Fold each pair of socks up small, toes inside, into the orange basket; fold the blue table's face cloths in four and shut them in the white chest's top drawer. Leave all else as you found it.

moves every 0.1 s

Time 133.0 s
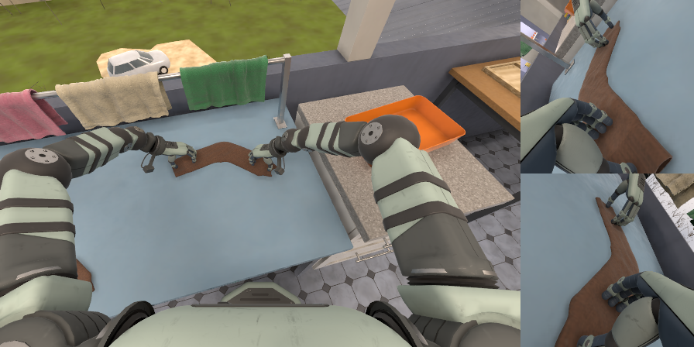C558 R497664366500600500411500545052t513507604i517571605m503572605r490573602e551570312 L426664369500600502410500455052t512493604i518429605m503428605r490428602e402576300 E500557

hold
R501500499
R501501499 L501500499
R501502498 L501501499
R501502498 L501502499
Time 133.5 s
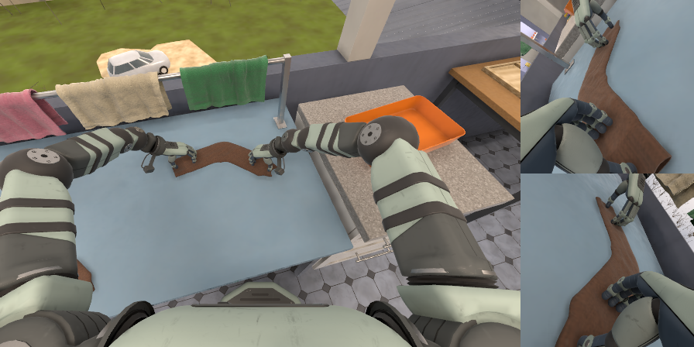C558 R497664367499600500411499545051t513507604i517571605m503572605r490573602e551570312 L426665369500600502410500455052t512493604i518429605m503429605r490428602e402577300 E500557

L501502499
R501502499
R501503499 L501502498500499501500t500500501
Lm500499501
Ri500501500
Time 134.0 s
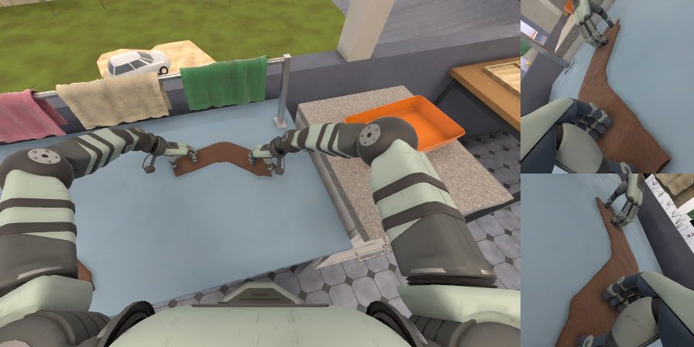C558 R497664367499600500411499545052t513507604i517571605m503572605r490573602e551571313 L426665369499600502411500455052t512493605i518429605m503429605r490428602e402577301 E500557

L500502499500500500500i500499501
Lt501500500
hold
Lt501499500i500501500m500501500r500502500
Lt501494500i500504500m500503500r500505500
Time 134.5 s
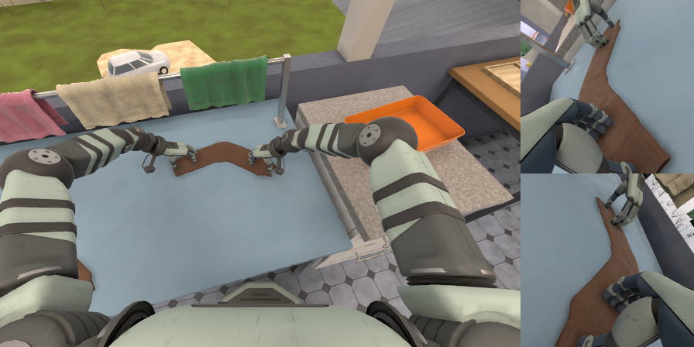C558 R497664367499600500411499545052t513507604i517571605m503572605r490573602e551571313 L426665370500600502411501455051t512493605i518429606m503429605r490429602e402577301 E500557

L500503498t501489499i500506499m500504499r500506500
Rr500499500
R501502499t500504500i500497500m500496500r500496500 L501503498t501479496i500513498m500508499r500505500
R500502499t500505500i500495500m500495500r500495500 L502502499t503468490i499520496m500513498r500506500
R499502499t500505500r500495500 L502502500t503467487i499522494m500514497r500507500
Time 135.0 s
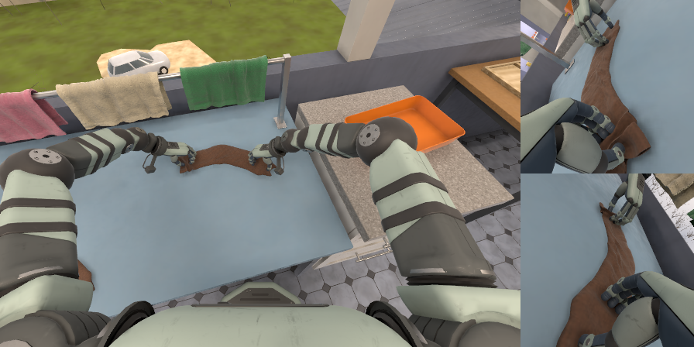C558 R497664367499600500411499545046t513510604i517568605m503569605r490569602e550571312 L426665370499600502411501455008t514465599i517446603m503441603r490438602e403577301 E500557

R499503499t500505500i500495500m500495500r500495500 L502501500t503476489i499519494m500513497r500508500
R500502499i500495500m500495500r500495500 L503501499t502485493i500516495m500510498r500509500
R500502499t500504500i500495500m500495500r500495500 L503501499t502485493i500517495m500509499r500507500
R499503500t500504500i500495500m500496500r500495500 L503502500t502483491i500518494m501509498r500506500
Rt500504500i500495500m500496500r500496500 L503502500t502481490i500519493m501510497r500505500
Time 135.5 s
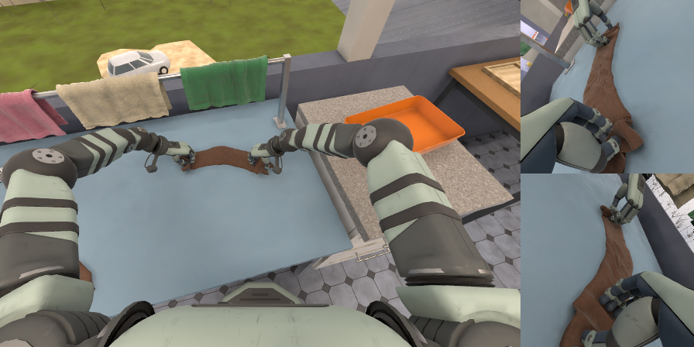C558 R495664368499600500411499545036t513514604i517562605m504563605r490561602e549572313 L427665370500600502411501455000t515462599i517449604m504449604r490449602e403577301 E500557

R500503499t500504500i500495500m500496500r500495500 L503502500t502480489i500520492m501510497r500505500
R499503499t500504500i500495500m500496500r500496500 L504502499t502479488m500511496
R499503499t500505500i500494500m500496500r500496500 L504503499t501478487i497521491r500503500
R499503499t500505500i500494500m500496500r500496500 L503502500m500510496r500502500
R500503499t500505500i500494500m500496501r500496500 L503502500t503477487i501522491r500502500
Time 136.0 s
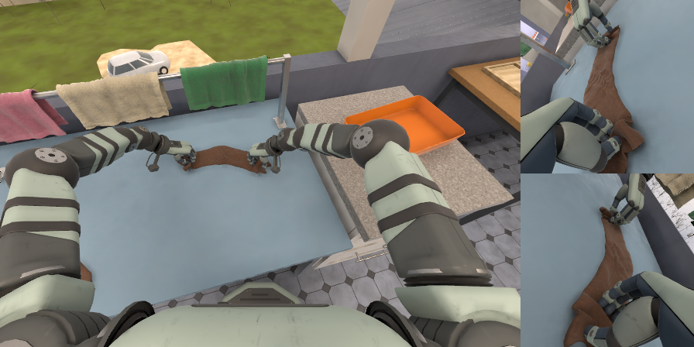C558 R494664369499600500411499545024t513520605i517555606m504557605r490555602e548572313 L428665371500600503411501455000t515462600i517449605m503452604r490454602e404577302 E500557

R500503499t500505500i500494500m500496501r500496500 L504502499t502476486i500522490m501510495r500502500
R500504499t500505500i500493500m500495500r500496500 L504502499i499523490m501511496r500502500
R500504499t500505500i500493500m500494500r500496500 L504503499t502475485m501511495
R500503499t500505500i500493499m500495500r500496500 L503502500t502475485i500523489r500501500
R500503499t500505500i500492499m500495500r500496500 L503502500t502474485i500523489r500502500
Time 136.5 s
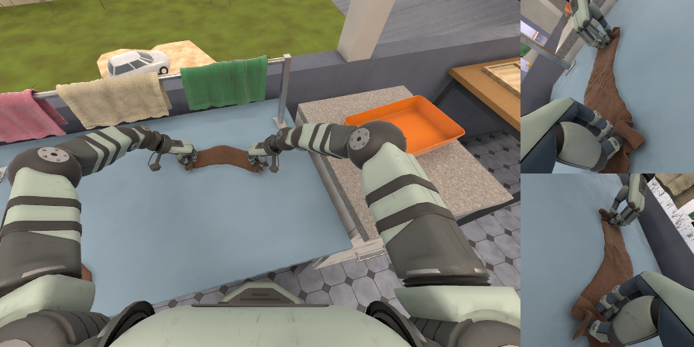C558 R493664369499600500411499545009t513526605i517547606m504549605r490549602e547573313 L430665372500600502411501455000t516463601i517450606m504453605r490457602e405577302 E500557

R500503500t500506500i500493499m500495500r500496500 L504502500
R500503499t500506500i500494499m500495500r500495500 L504502499t502473484i499524489
R500503499t500507499i500494498m500495500r500495500 Lm500511495
Rt500503499m500495500r500495500 L503502499
Rm500495500r500495500 L502503499i498525488m500512494r500501500
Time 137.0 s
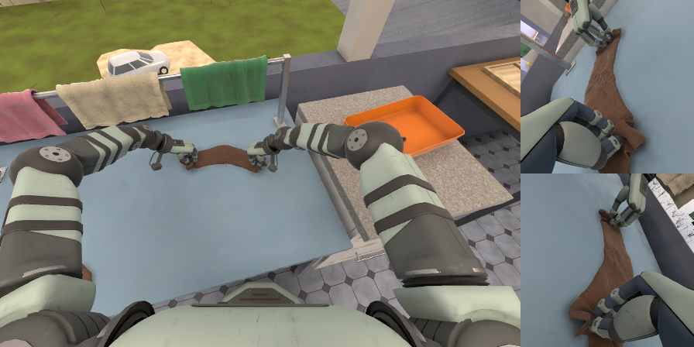C558 R492664370499600500411499545002t513528605i518541605m504543606r490542602e546573313 L431665372499600502411501455000t516463601i518450606m503454605r490458602e405577303 E500557

Rm500494500r500496500 Lt502472483
R502503498t501520493i499493497m500496497 Lr500501500
Rt504534485i498485493m501493495 L501502498i498526488r500501500
Rt506542476i497479488m501491493
Li498527487
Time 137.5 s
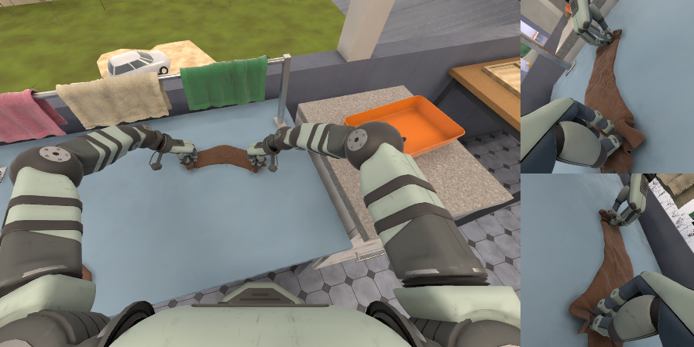C558 R492664370499600500411499545000t513530605i518542605m504542605r490539602e546573313 L430665372500600502411501455000t516461601i518449607m502458603r490460602e405577303 E500557

Rm500489493 Lt502473483m502507497r500501500
hold
Ri497477487 Lm502508496
Rt505540476m502488493 Lt502472482i498528487
hold
